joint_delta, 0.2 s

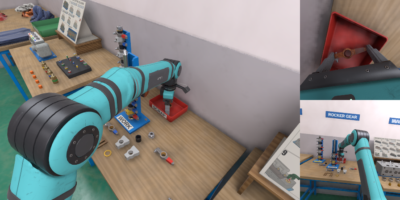R joints -27 32 77 -3 69 -104, 860 402 27, 4 -3 -100, -74 -67 -1, 98. Base. Camera 406 -83 633, 43 63 -65, 82 -57 0

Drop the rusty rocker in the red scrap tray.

R500500500500501500512
